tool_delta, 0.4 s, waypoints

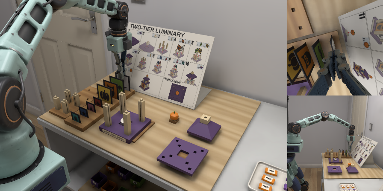R -110 546 1066, 0 100 0, 56 0 83, 1. Base. Camera 1447, -1 53 85, 100 3 0

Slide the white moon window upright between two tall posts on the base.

R480481380500500446499 B500500500
